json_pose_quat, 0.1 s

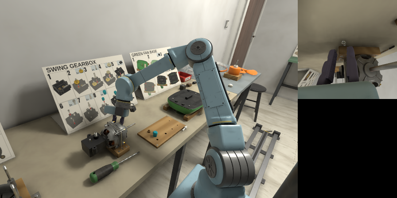R 497 81 34, -21 40 -89, -89 -45 0, 21. Base. Camera 16 458 509, 57 -67 -47, -73 -68 7
{"arm": {"position": [0.497, 0.081, 0.034], "rotation": [0.119, -0.828, 0.512, 0.198], "gripper": 0.021}, "base": [0.000, 0.000, 0.000]}

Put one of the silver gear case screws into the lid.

{"arm": {"rotation": [0.120, -0.826, 0.513, 0.197], "gripper": 0.015}}
